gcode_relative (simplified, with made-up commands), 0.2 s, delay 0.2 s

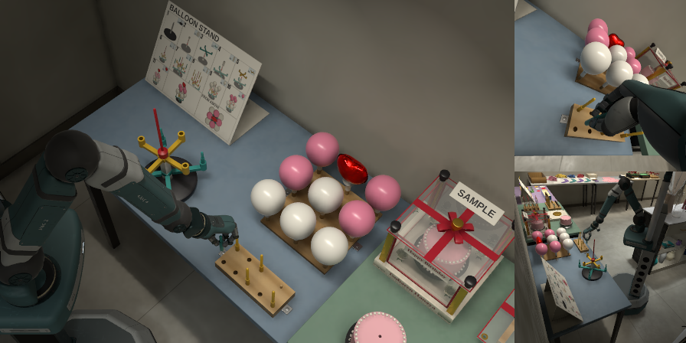R 491 175 140, -2 -2 -100, 93 35 -3, 4, tips 16 36 124, 21 55 125, 4 54 125. Base. Camera 574 -633 1597, 1 58 -82, 100 -1 1

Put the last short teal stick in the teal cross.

G91 G1 X-31.0 Y33.9 Z11.8 A-0.2 B-0.3 C6.1 S0.0
M100 (thumb) -0.1 1.1 -0.6
M100 (index) -0.7 -1.4 -0.7
M100 (middle) 0.6 -0.9 -0.2
